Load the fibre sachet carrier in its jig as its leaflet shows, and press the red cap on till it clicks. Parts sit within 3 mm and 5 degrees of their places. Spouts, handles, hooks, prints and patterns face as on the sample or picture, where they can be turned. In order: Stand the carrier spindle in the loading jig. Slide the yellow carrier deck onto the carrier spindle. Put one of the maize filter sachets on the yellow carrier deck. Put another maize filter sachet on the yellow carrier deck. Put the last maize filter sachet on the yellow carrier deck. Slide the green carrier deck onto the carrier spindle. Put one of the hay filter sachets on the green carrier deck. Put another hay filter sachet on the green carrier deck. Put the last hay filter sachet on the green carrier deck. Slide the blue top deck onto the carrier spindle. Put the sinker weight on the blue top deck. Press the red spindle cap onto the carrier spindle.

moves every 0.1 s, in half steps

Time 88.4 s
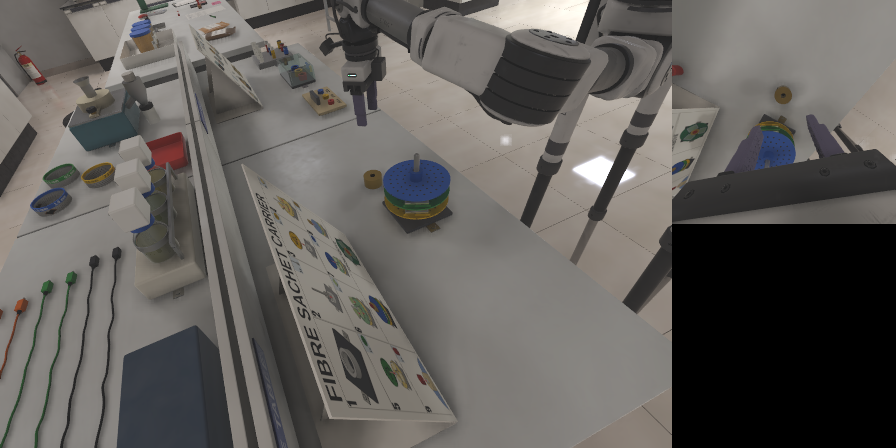C544 R506591427500600500540500592061e553545351

B504488500
hold
hold
hold
hold
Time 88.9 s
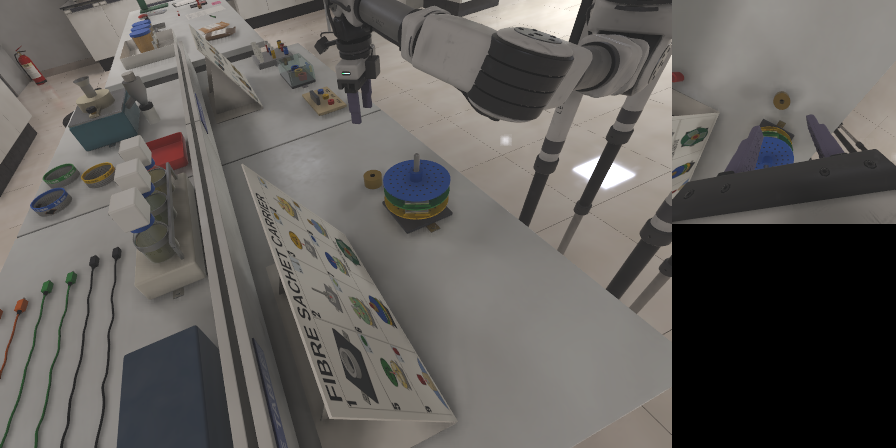C544 R504590429500600500540500592061e551545353

hold
R500506498
R503516496
R507540493
R512566492
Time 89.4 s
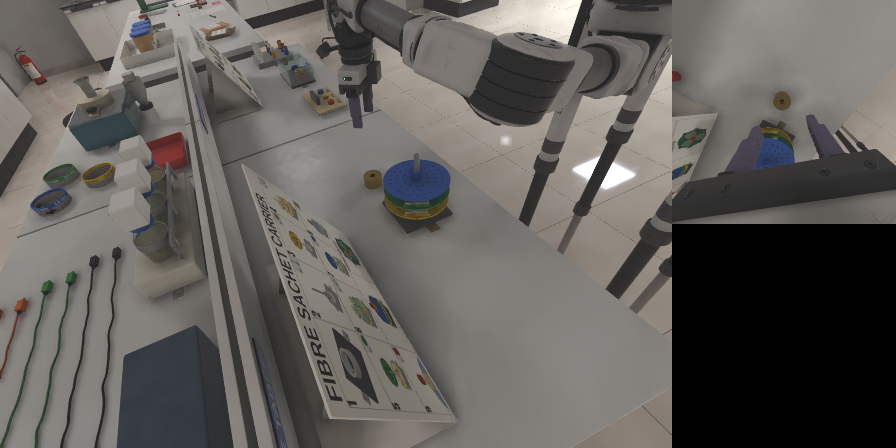C544 R505595429500600500540500592061e551546352

R512590492
R507606493
R503606496
R502594498
R502568500
